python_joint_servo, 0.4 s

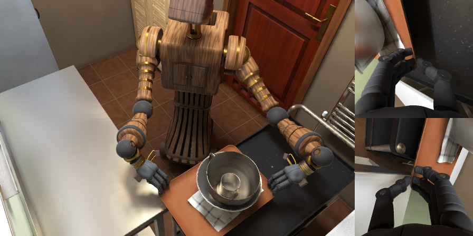R joints 62 -8 56 34 -97 -53, 764 -11 62, 21 63 -75, 26 70 67, 0, tips 0 -14 143, 23 9 147, 0 2 145, -23 0 146. L joints 55 38 59 67 -106 -72, 682 451 62, 32 -58 -75, -27 70 -66, 0, tips 0 14 144, 23 -9 147, 0 -2 144, -23 -10 146. Torso joints 606. Camera 1288 154 1180, -62 -12 -77, -19 98 0
right.servo_j([1.088, -0.136, 0.978, 0.593, -1.692, -0.926])
right.gripper.move(0.000)
right.move_thumb(0.000, -0.014, 0.143)
right.move_index(0.023, 0.009, 0.147)
right.move_middle(0.000, 0.002, 0.145)
right.move_ring(-0.023, 0.000, 0.146)
left.servo_j([0.960, 0.671, 1.032, 1.166, -1.853, -1.248])
left.gripper.move(0.000)
left.move_thumb(0.000, 0.014, 0.144)
left.move_index(0.023, -0.009, 0.147)
left.move_middle(0.000, -0.002, 0.144)
left.move_ring(-0.023, -0.010, 0.146)
torso.move(0.606)

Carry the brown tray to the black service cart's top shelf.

right.servo_j([1.112, -0.244, 0.902, 0.529, -1.644, -0.947])
right.move_thumb(0.000, 0.006, 0.133)
right.move_index(0.023, -0.005, 0.140)
right.move_middle(0.000, -0.004, 0.142)
right.move_ring(-0.023, -0.008, 0.142)
left.servo_j([0.880, 0.818, 1.044, 1.284, -1.830, -1.262])
left.move_thumb(0.000, -0.007, 0.132)
left.move_index(0.023, 0.007, 0.139)
left.move_middle(0.000, 0.004, 0.141)
left.move_ring(-0.023, -0.001, 0.142)
